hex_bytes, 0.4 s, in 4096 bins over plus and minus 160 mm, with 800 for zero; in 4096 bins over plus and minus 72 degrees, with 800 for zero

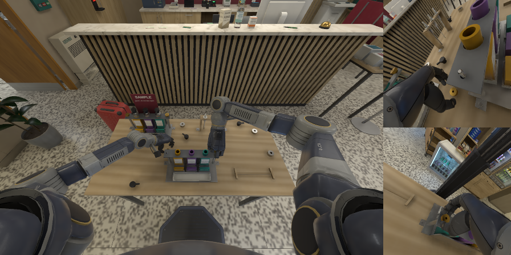R 128 573 295, 0 100 0, -9 0 -100, 15, tips 15 30 124, 24 59 125, 6 61 126, -10 43 56, -22 42 51. L -148 683 373, 0 100 0, -71 0 -71, 44, tips 15 -17 124, 24 -76 125, 6 -76 125, -10 -40 66, -21 -39 59. Base. Head 0 52. Camera 724, 0 79 61, 100 0 0

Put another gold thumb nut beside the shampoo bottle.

800800800800800800FFA8008008008008008008008008008008008008008008007FA805914800800800B2580079280080086780080086E801800800800800800800800800800800800
